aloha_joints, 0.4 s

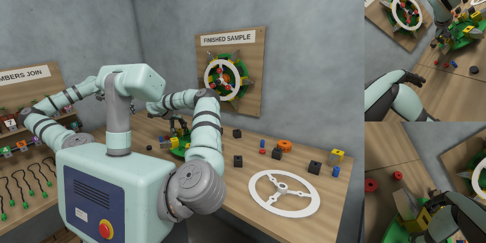R joints 133 17 -93 78 120 -115 132, 545 83 922, -5 -24 -97, 97 -23 1, 43, tips 13 11 105, 20 67 106, 5 67 105. L joints 114 116 -77 113 143 -79 11, 469 369 1019, -1 -1 -100, -82 57 0, 81, tips 13 10 103, 20 -90 104, 6 -89 105. Torso joints 118. Base. Camera -178 -394 1363, 77 49 -41, 49 -87 -11
[1.997, 2.033, -1.350, 1.967, 2.490, -1.375, 0.184, 1.00, 0.013, 0.010, 0.103, 0.020, -0.090, 0.104, 0.006, -0.089, 0.105, 2.319, 0.303, -1.623, 1.358, 2.094, -1.999, 2.307, 0.54, 0.013, 0.011, 0.105, 0.020, 0.067, 0.106, 0.005, 0.067, 0.105, 0.118, 0.000, 0.000, 0.000]

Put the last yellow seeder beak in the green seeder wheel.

[1.997, 2.034, -1.350, 1.968, 2.490, -1.375, 0.184, 1.00, 0.013, 0.010, 0.103, 0.020, -0.090, 0.105, 0.005, -0.089, 0.105, 2.366, 0.316, -1.606, 1.332, 2.150, -2.031, 2.280, 0.60, 0.012, 0.009, 0.105, 0.020, 0.070, 0.106, 0.005, 0.070, 0.105, 0.118, 0.000, 0.000, 0.000]
